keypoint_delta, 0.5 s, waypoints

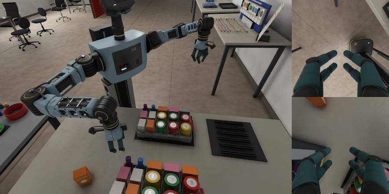R -155 567 353, 1 100 1, -14 -1 99, 43, tips 18 -30 131, 19 30 131, -19 29 131, -19 -30 131. L 321 473 895, 0 100 0, -82 0 -57, 14, tips 18 15 131, 19 -15 131, -19 -16 131, -19 15 131. Base. Camera 703, -4 66 75, 100 6 0

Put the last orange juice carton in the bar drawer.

R343511400508499505482500489t500500500i500500500m500500500r500500500 L499500499497499499505499504i500500500m500500500r500500500 B500500500
